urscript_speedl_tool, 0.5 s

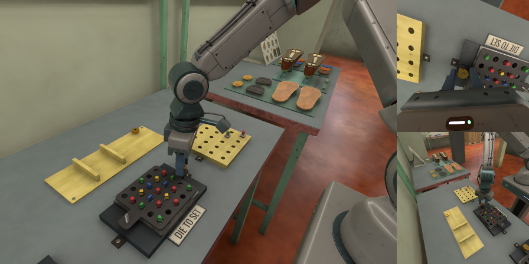R -6 388 427, 0 100 0, -18 0 -98, 33. Base. Camera 448, 5 55 83, 100 -9 0

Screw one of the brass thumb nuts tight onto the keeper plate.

speedl(in_tool([0.000, 0.001, 0.000, 0.00, 0.00, 0.03]), a=5)
rq_move(255)
set_base([0.000, 0.000, 0.000])
